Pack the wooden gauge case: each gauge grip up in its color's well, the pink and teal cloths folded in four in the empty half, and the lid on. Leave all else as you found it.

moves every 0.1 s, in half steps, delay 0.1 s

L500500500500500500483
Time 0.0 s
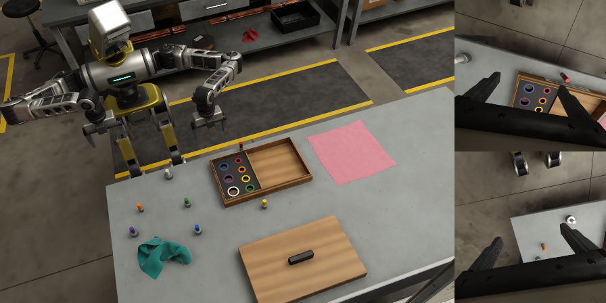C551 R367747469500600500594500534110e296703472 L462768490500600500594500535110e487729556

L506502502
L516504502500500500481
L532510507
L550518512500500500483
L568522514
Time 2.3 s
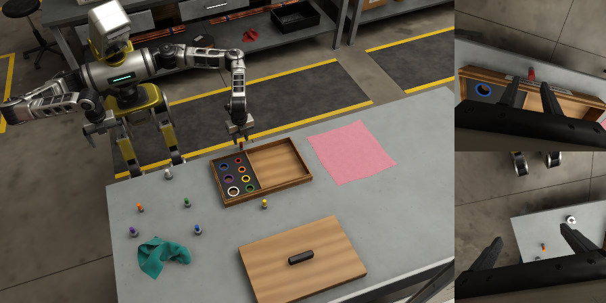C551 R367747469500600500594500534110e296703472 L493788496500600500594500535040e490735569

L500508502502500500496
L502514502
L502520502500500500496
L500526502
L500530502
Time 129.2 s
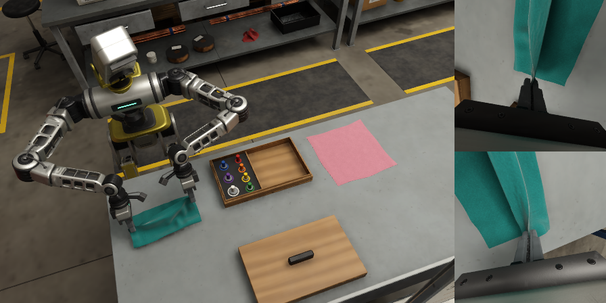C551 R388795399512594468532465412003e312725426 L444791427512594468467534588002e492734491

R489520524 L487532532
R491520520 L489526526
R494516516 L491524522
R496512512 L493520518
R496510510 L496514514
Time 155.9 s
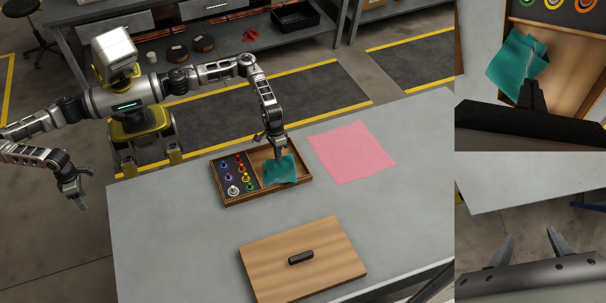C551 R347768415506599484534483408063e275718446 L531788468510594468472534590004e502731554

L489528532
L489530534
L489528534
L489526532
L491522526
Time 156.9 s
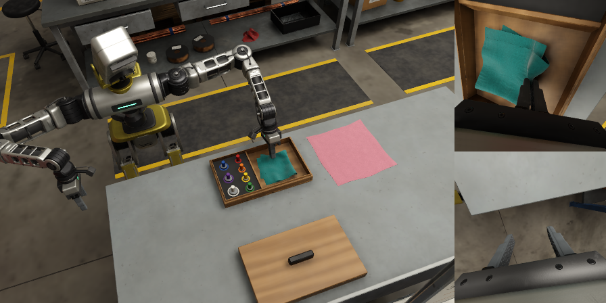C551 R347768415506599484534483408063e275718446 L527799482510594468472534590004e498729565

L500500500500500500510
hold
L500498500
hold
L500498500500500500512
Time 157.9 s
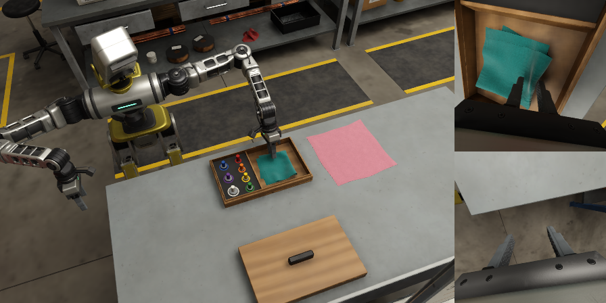C551 R347768415506599484534483408063e275718446 L526798483510594468472534590026e498729566

L494460512e491502520
L492448510504500500500e494504512
L488444502510500502500e502502494
L486444492516500504500e513502474
L485446484520500507500
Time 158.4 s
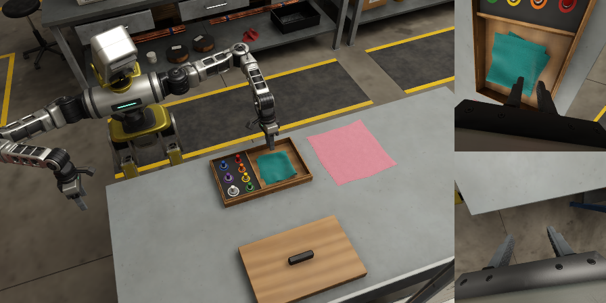C551 R347768415506599484534483408063e275717445 L524785485509596473471529591026e496729569

L487452482520500507500
L489460484516500504500
L492472488510500502500
L494484492506498502500
hold
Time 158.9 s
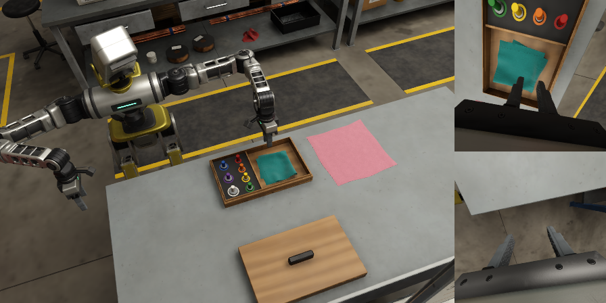C551 R347768415506599484534483408063e275717445 L521774480505599486470515594026e501729558

L500498500502500500500
hold
hold
R502500500500500500496 L494500496500500500504
R506500500500500500493 L486500492500500500507
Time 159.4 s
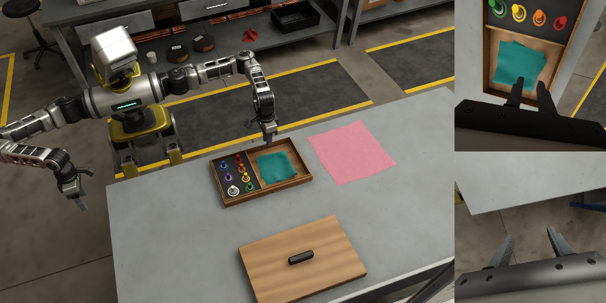C551 R347768415506599484534483408063e275717445 L520774480505599488470513594026e501729557

R510502498 L475500483
R512502498502500500500 L461500477502500500504
R516502499504502502500 L447498468
R522502499 L435498460504500502503
R526504497504500500500 L425498454
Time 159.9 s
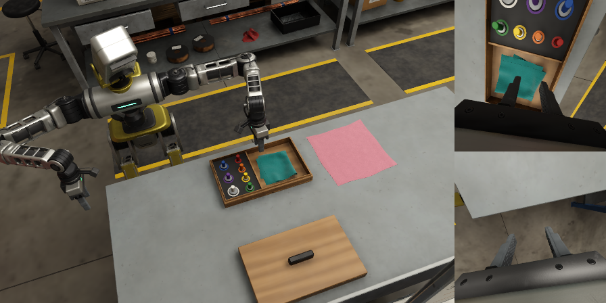C551 R350768415505599486534485407056e278717443 L512773475505599488470512594037e503730552

R530504497504500500500 L419498451504500502503
R534504497504502502500 L417498451504500502500
R536502495506502502500 L418498449504500502504
R536502495506502502500 L418498449e502498422
R536504497504502502500e520494487 L416498449504502502503e496494420
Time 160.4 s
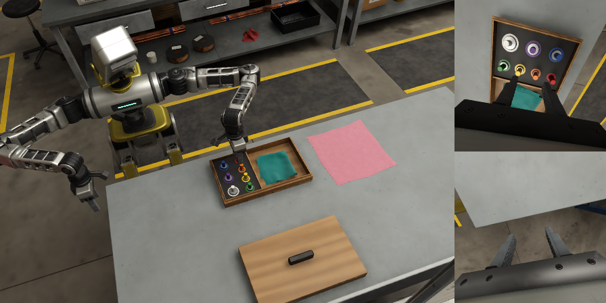C551 R359769414503599490533490406056e286715437 L487773460503600493469508595047e505731535

R536506497504500500500e537496483 L417498451
R536504495506500502500 L418496449504500502504
R536502497506502502500 L418498449
R536504497506502502500 L418500449504500502500
R534502497504502500500 L418498449
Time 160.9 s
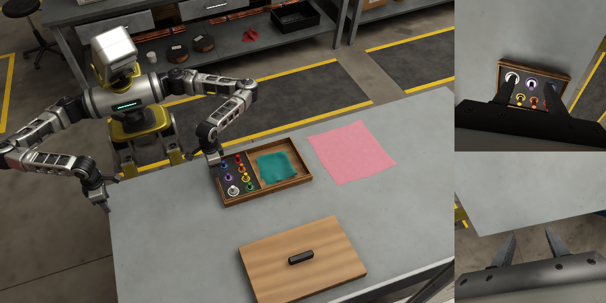C551 R369771413501600495532495405056e297714432 L464772446502600496470504595054e502729511

R532504497504502500500 L417496451502500502500
R528504497 L423496456504500502500
R524502497504500502500 L431498458
R518502499 L443500464502500500500
R514502498502500500500 L457500473
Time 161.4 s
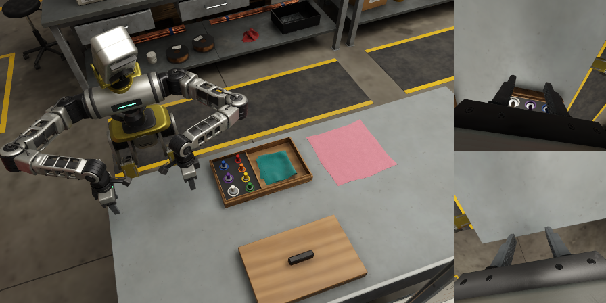C551 R377771412500600499531499405056e306714429 L443772434500600500470500595054e491729489

R510500498 L471498483500500502500
L482498489
R502500500 L492500494
L498500498
hold
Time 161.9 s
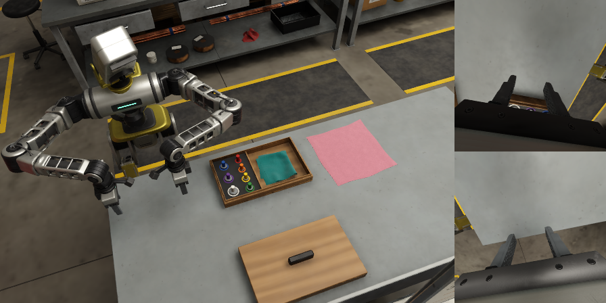C551 R379771412500600500531500405056e309714428 L437771430500600500470500595054e485728483

hold
B499500503
B497500512
B494500525
R502498502 L502500502 B490500538
R504500502 B487499549
B484499558
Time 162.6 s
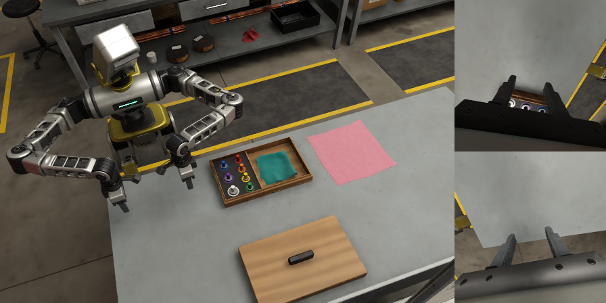C551 R386771415500600500537500407056e315714426 L443772437500600500463499593054e488729493

L500500502 B483499566
B482499571
B481499573
R500498500 L500500500 B481499573
B481499571
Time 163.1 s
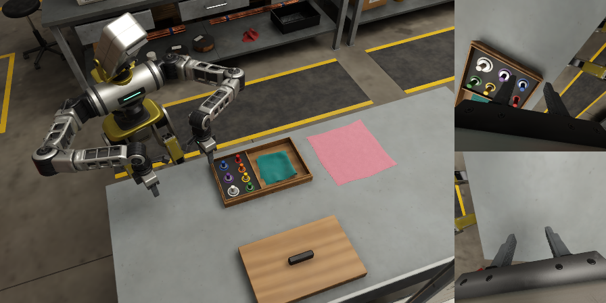C551 R411772430500600500560500420056e339714424 L460772467499600500441500580054e489729532

B483499567
B485499559
B487499550
B490499539
L500500498 B493500528
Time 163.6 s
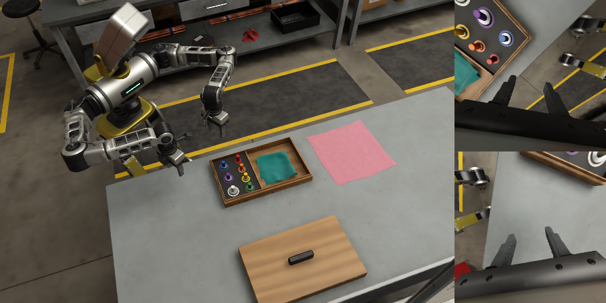C551 R430771451500600500577500436056e362714427 L469772498499600500423500564054e481729568

R498502498 L500500496 B496500515
R498502498 B499500506
B502500508
B505500518
B507500528
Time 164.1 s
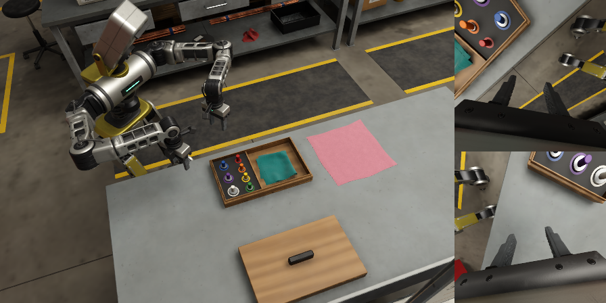C551 R434771456500600500581500441056e367714428 L470771505500600500419500559054e478729576

B508500538
B510501547
R502500502 L500500502 B512501554
B514501560
B515501567
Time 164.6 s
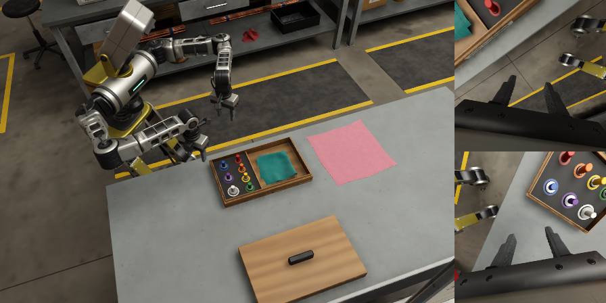C551 R452771466500600500589500455056e390714427 L479771520500600500411500546054e476729591

B516501572
L500500502 B516501575
B517501577
B518501579
B518501579
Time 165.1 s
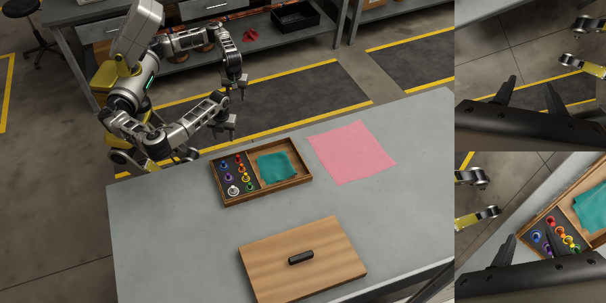C551 R478771490500600500598500481056e430714436 L490771550500600500402500519054e467729617

B517501577
B516501574
B516501571
B515501566
B513501560
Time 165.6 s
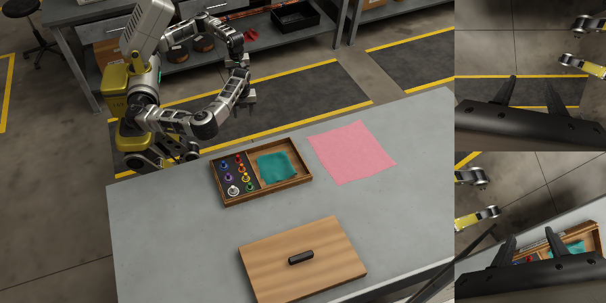C551 R498771522500600500599500510056e467714456 L492771583500600500401500490054e450729640

B512501554
B510501546
B508500537
L500500498 B506500528
R500498498 B504500518
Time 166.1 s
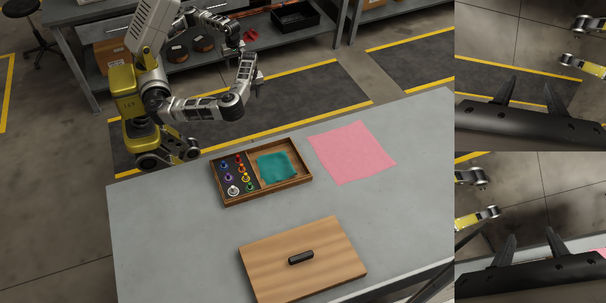C551 R506772546500600500596500530056e488714476 L487772604500600499404499471054e436729653

R500500498 B502500509
L502500498 B503500502
R500500498 B507500499
B514500499
B521500500
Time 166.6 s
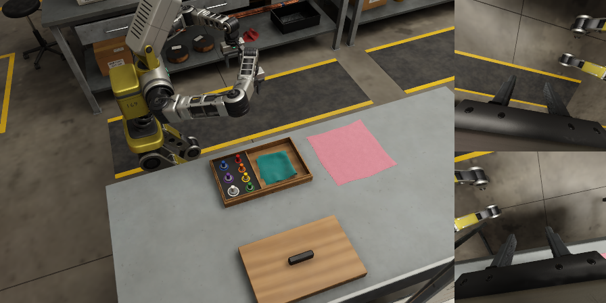C551 R507771550500600500594500533056e493714480 L488771608500600500405500468054e435729655

B527500501
B533500501
B538500500
B544500500
B549500500
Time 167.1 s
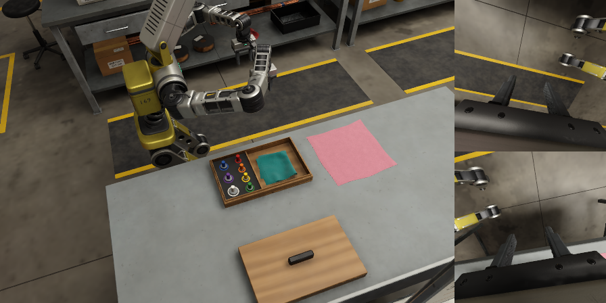C551 R522771555500600500594500533056e508714485 L503771613500600500405500467054e449729660

B553500500
B557500500
B561500501
B564500501
B567500500
